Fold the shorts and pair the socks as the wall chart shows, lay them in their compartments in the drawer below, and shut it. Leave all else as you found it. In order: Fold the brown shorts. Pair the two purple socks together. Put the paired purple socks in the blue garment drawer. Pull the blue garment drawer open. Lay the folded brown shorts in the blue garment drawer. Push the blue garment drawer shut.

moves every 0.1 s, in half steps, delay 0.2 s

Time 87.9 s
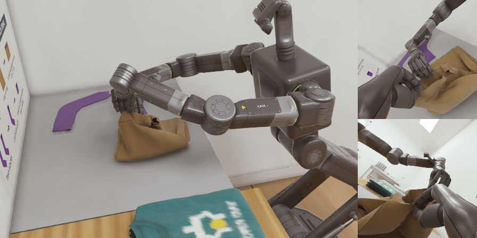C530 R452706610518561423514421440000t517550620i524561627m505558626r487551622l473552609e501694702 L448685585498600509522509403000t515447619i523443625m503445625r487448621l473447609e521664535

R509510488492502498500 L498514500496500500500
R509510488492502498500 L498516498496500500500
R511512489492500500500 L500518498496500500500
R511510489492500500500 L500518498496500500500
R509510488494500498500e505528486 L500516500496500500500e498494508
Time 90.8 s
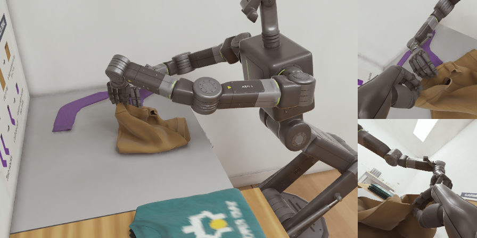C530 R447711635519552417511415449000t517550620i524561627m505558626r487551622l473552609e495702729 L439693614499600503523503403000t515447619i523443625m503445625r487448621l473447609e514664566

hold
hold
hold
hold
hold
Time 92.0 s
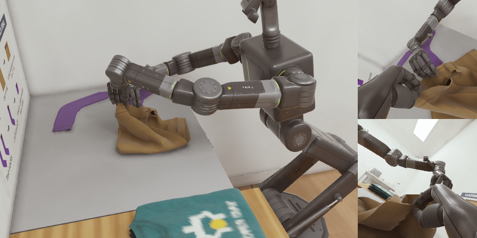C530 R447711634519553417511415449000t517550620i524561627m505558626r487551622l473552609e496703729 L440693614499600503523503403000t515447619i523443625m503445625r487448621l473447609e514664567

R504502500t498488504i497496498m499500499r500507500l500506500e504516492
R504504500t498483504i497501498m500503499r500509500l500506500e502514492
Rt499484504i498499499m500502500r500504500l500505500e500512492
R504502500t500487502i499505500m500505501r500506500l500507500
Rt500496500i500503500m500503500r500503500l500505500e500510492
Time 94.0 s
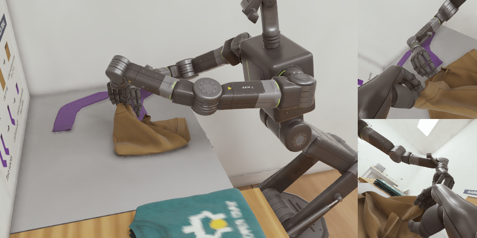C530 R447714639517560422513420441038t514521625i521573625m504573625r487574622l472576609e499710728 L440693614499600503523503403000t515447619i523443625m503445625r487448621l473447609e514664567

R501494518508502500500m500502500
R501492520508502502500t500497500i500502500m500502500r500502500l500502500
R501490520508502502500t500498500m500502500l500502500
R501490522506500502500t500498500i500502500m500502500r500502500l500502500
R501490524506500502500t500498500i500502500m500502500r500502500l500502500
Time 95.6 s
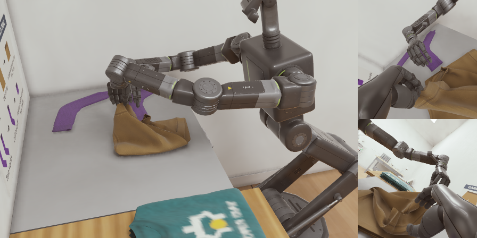C530 R446710651514571431510430430051t515514625i521580625m504579625r487580622l472582609e501703736 L440693614499600503523503403000t515447619i523443625m503445625r487448621l473447609e514664567

R498486500507512482500m500499500
R498484500507512480500t500501500r500499500e499482510
R498484498507512480500t500505500i500497500
R498486500505514478500t500501500i500498500m500499500r500498500l500499500
R496486500507514476500t500505499i500497500m500498500
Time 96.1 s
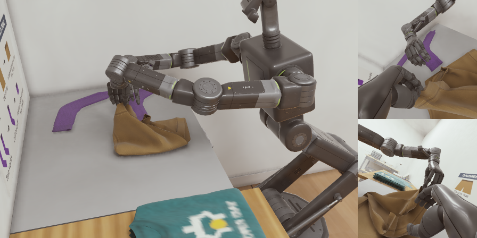C530 R445707652520572433492433426049t515515625i521579625m504579625r487579622l472581609e501699739 L440693614499600503523503403000t515447619i523443625m503445625r487448621l473447609e514664567

R496484498507514476500t500500499i500500501m501500500l500498500
R496484496507516476500t500499500i500499500m500499500
R496486498507516474500t500498501m500499500r500499500
R496486498509516472500
R494488496509516472500t500501500i500499500m500498500r500498500l501499500
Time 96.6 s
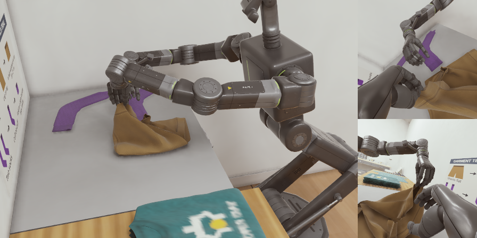C530 R444704651526571434467443425045t515517624i521576626m504577625r487578622l472579609e502696741 L440693614499600503523503403000t515447619i523443625m503445625r487448621l473447609e514664567

R494488494509518472500
R494490496509518472500m501500500l500498500
R494490496509518472500t500501500m500499500l500499500e496476504
R494492494508518470500m500499500r500499499l500499500e494476502
R494494494509518472500t500505500i500497500l500499500
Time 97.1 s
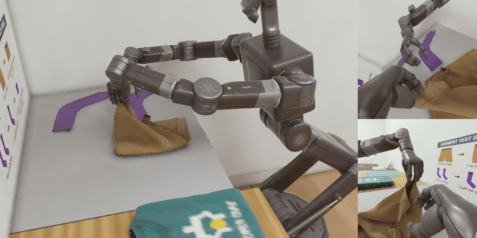C530 R442701651535568435443461428042t515518624i521575625m504576625r487576622l472578609e501691742 L440693614499600503523503403000t515447619i523443625m503445625r487448621l473447609e514664567

R494496494509518472500t500502500i500498500m500498500r500498500
R494496494509518472500t500505500i500497500r500499500l500499500
R494498492510516470500t499500500i500499500m500498500r500498500l500498500
R497498490509516472500t500499500r500499500
R497498486509516472500t500499500m500499500r500499500
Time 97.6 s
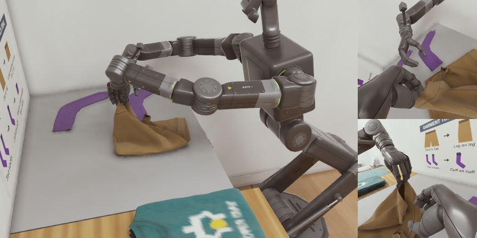C530 R440701649542563434424484437036t515522624i521572625m504573625r487574622l472576609e500686742 L440693614499600503523503403000t515447619i523443625m503445625r487448621l473447609e514664567

R499500482507516474500
R501502478507516474500t500501500i500499500r500499500l500499500
R501502478507516474500m500499500
R501500476509516474500m499500500r500498500l500498500
R503502476509514476500t500505499i500498500m500499500r500499500l500499500
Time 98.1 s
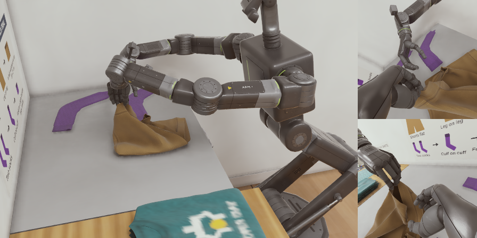C530 R439701645547556432415509448036t515522624i521572625m504572625r487572621l472574609e497683740 L440693614499600503523503403000t515447619i523443625m503445625r487448621l473447609e514664567

R505502474507514478500t500502500i500499500m500498500r500499500l500499500
R505504474507512480500t500505499i500497499
R503502476507512480500t500499500i500499500r500499500l500499500e487486483
R503504478505512480500t500499500e487486483
R503502478505510484500i500502500r500499500
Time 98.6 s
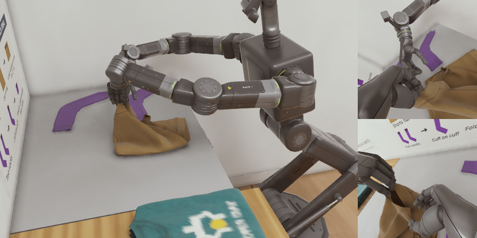C530 R440702639550551430413531461029t515526624i521569625m504570625r487571621l472573609e494680736 L440693614499600503523503403000t515447619i523443625m503445625r487448621l473447609e514664567

R503504480505510486500i501500500
R503502484505508486500i501500500
R504502490i500499500
R502498496502502498500
hold
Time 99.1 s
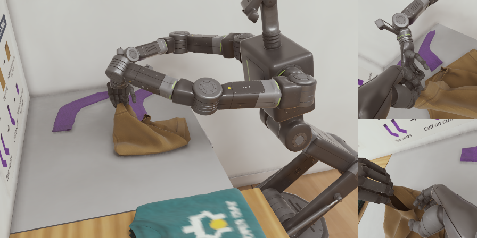C530 R440704634551546427416545469031t515524624i522569625m504570625r487570621l472572609e492678733 L440693614499600503523503403000t515447619i523443625m503445625r487448621l473447609e514664567

hold
R504498496t500501500m500499500r500499500l500499500
R504498492t500505500i500498500r500498500l500497500
R507498488t500501500i500499500m500498500
R507496486t501506499i500497500r500497500l501497500
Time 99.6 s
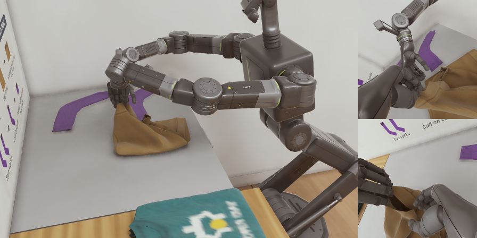C530 R440704633550547427416545470030t515525624i521569625m504569625r487569621l472572609e491678733 L440693614499600503523503403000t515447619i523443625m503445625r487448621l473447609e514664567

R509496486t501516496i500491498m500495499
R509496486t500502500i500497500m500496500r500497500l500497500
R511498487t500504499i500497499l500498500
R511498485t499493502i500502501
R511498485498500498500t500504500i500498500m500499500
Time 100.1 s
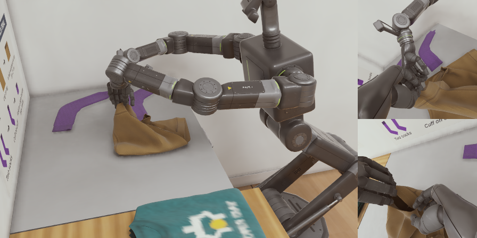C530 R441704630550547427416545470014t515535623i521563624m504564625r488566621l472568609e491678731 L440693614499600503523503403000t515447619i523443625m503445625r487448621l473447609e514664567

R511500485t500496501i500501501m500500501
R513504485500500500500t500497501m500501500
R513506487m500501500
R511506487
R511508487i500501500
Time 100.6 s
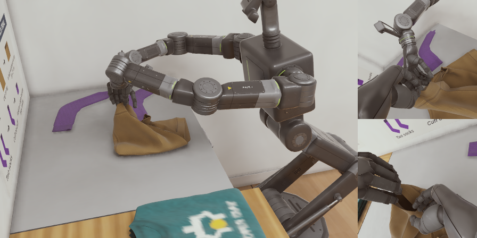C530 R443705626551546427416545470018t515531624i521563625m504564625r488565621l473567609e490678730 L440693614499600503523503403000t515447619i523443625m503445625r487448621l473447609e514664567

R511506489
R508506490
R506502494
hold
hold
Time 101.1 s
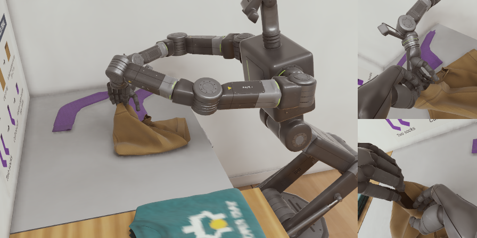C530 R445707624551546427416545470020t515530624i521564625m504565625r488565621l473567609e490679729 L440693614499600503523503403000t515447619i523443625m503445625r487448621l473447609e514664567

Rt500503500i500498500m500497500r500498500l500497500
Rt500504499m500499500r500494500l500494500
Rt502517495i499492498m500496499
Rt500501500i500499500m500499500r500498500l500498500
Rt501509497i500495498m500497499r500498500l500498500
Rt501514494i500492497m500495498r500498500l500498500
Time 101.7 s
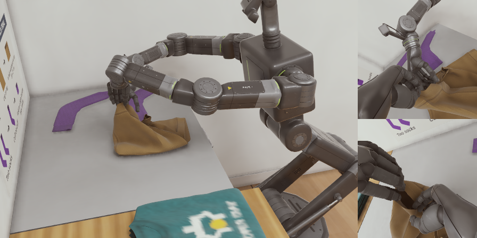C530 R445707624551546427416545470007t516539622i521559624m504562625r488560621l472561609e490679730 L440693614499600503523503403000t515447619i523443625m503445625r487448621l473447609e514664567

Rt502522490i499488495m500493497r500497500
Rt504529483i499483493m501491496l500498500
Rt505529482i499482492m501492497
Ri499480492m500494498r500498500l500498500
Rt506525484i499478490m500494498r500498500l500498500
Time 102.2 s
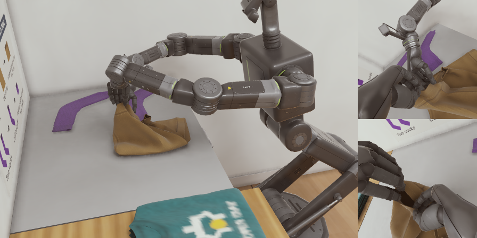C530 R445707624551546427416545470000t515549619i521558624m504554622r488557621l472559609e490679729 L440693614499600503523503403000t515447619i523443625m503445625r487448621l473447609e514664567

Ri499476489r500497500l500497500
Rt505522486i496478490m501493498r500497500l500497500
R502498498
Ri497477490m501492497
Rt505522485i496476489m500492496r500498500l500498500
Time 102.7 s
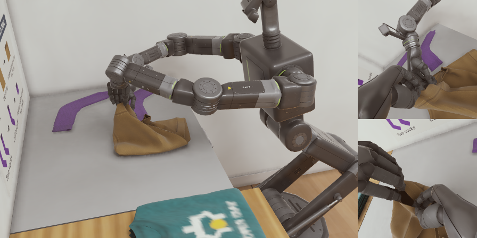C530 R445707624551546427416545470000t516555617i523557625m505553623r488553621l472555609e490679730 L440693614499600503523503403000t515447619i523443625m503445625r487448621l473447609e514664567

Rt505523485m500491496
Rt505523484
Rt506523484i497475488r500499500
R504498498t506524484m501491496r500499500l501499500
R510496501
R516496503i498474487r500499500
R520496505i498473487
R524496505
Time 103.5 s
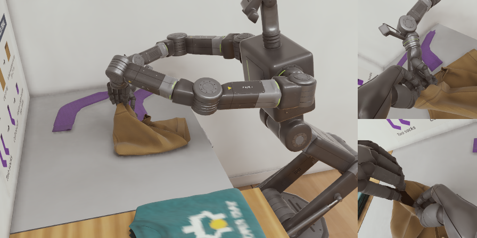C530 R446707624551546427416545470000t514556617i521558626m504552624r487550622l473552609e490679730 L440693614499600503523503403000t515447619i523443625m503445625r487448621l473447609e514664567

R526496505t506524483 Lr500501500
R526496505e507490514
R526496505
R526498505502500500500l500499500
R526500505 Li496526488
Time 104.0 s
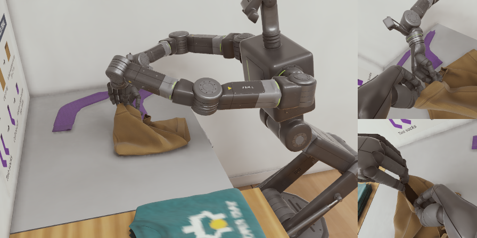C530 R452706625550546427416545470000t514557617i522558626m504552624r487550622l473552609e492677734 L440693614500600503523503403000t515447619i523443625m503445625r487449621l473447609e514665567

R524502505
R518504503m501490495 Li496527487
Ll500501500
Rr500499500
Ri497471486 Lt506473481
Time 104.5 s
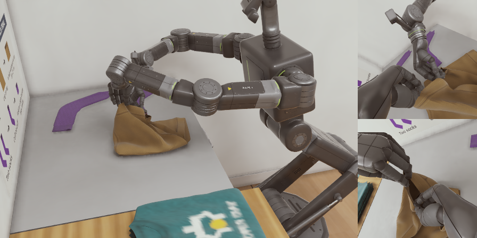C530 R455705626550546426415545471000t514558617i522559626m503551623r487550622l473551609e494677736 L440694615500600503522503403000t515446619i523441626m504446624r487449621l473447609e514665567

hold
hold
Li496528486m501511494r500501500
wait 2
R512506503502500500500 L498492496
R514506505502502502500 L498496500498498502500m502509495
R514508507504504504500 L500500504
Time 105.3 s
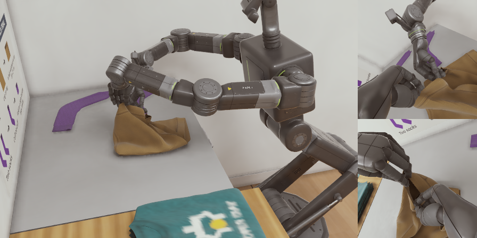C530 R455705626549546426415545471000t515559616i523559626m503547622r487549622l473551609e494677737 L440694615500600503522503403000t516446619i524441626m503447624r487449622l473448609e514665567

R514508507504506504500 L500500506496498502500e500488508
R514510507504508506500 L500502506e500488508
R516508507504508506500l500499500 L500504508496500502500e501490512
R516510509504510506500 L499508510e497494516
R515510511504510506500 L499510512496500502500i495528486e497496516
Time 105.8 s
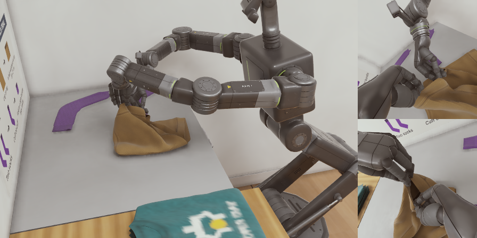C530 R456706628542550424411541478000t515559616i522559626m503547622r487549622l473551609e496676740 L440696618500600500523500403000t516445619i524441626m504447624r487449622l473448609e514664568

R513510511502510508500 L499512514496498502500e497498516
R513512513502510508500 L501512516496498502500e495496516
R515512513504512508500 L501514516496500502500e497496518
R515514513504512508500 L501518518494500500500e497500524
R513512513502510508500 L499518518494498500500e497502528
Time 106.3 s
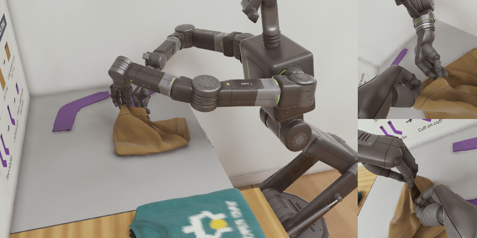C530 R458709631530554421407534488000t515559616i522559626m503547622r487549622l473550609e500675744 L441701622501600496522496403000t516445619i524442626m504447624r487450622l473448609e513663571

R513516513502510506500 L499520520494498500500
R513514515502510506500i497470486 L499520520494500502500
R515516515502508506500 L501524518494500502500
R513518515502508506500 L499524516494498500500
R513518515502508506500r500499500 L499526518494498500500
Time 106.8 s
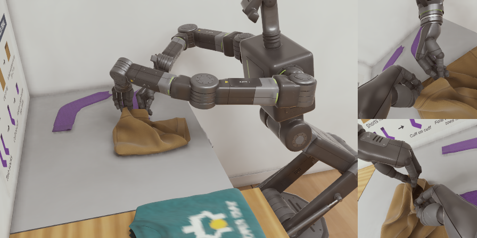C530 R459713636518556419404528498000t514560616i522560627m503547622r487549622l473550609e503676748 L441707628502600491522491403000t516445619i524442626m504447624r487450622l473448609e512665577

R511518515502508506500 L499524518494500500500
R511518513502508506500 L499522516494500502500
R511516513502506506500 L499522514494500502500
R511514511502506506500 L499520512
R511514511500506504500 L499518510496498500500
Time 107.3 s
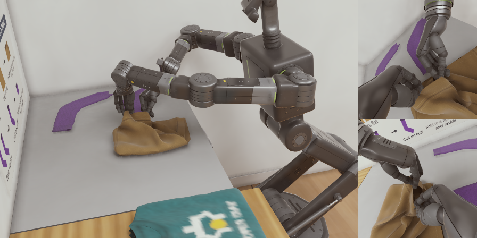C530 R460718640509558419403523506000t514561615i522560627m503548622r487548622l473550609e506679751 L441714633503599486522485404000t516445619i524442626m504447624r487450622l473448609e512667585

R512512509500504504500 L500518508496498500500
R510508504t506519486 L500512506
L498504500498500502500
R508498498 L498498494
Rt506520486i497468485m502493497l500499500
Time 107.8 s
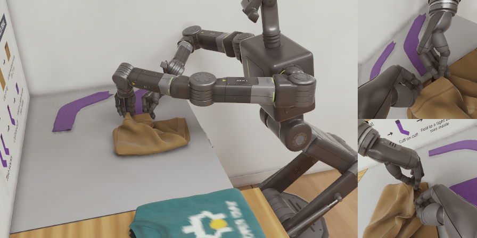C530 R460721642504559419403520510000t514561615i522560627m503548622r487548622l473550609e508681752 L441718636504598483522483404000t516445619i524442626m504447624r487450622l473448609e512669590

Rr500499500
R508498496
Rt505520485m500491495
hold
hold
hold
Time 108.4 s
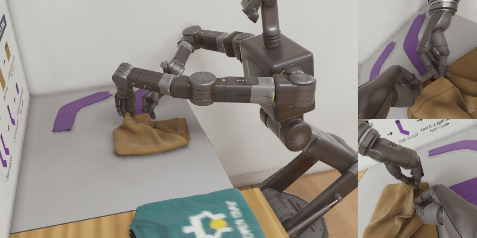C530 R460721642504559419403520510000t517562616i524561627m506549623r487547622l473549609e508681752 L441718636504598483522482404000t516445619i524442626m504447624r487450622l473448609e512669590

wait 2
Re504516500
Re508532502
Re510540501
Re510538499
Re510536497
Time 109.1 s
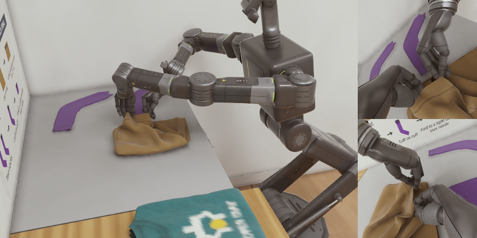C530 R460721642504559419403520510000t518562616i525561627m507548623r487547622l473549609e510686752 L441718636504598483522482404000t516445619i524442626m504447624r487450622l473448609e512669590

Re512542497 L500498496
Re512544495
Re512546493
Re514548491
Re515550489
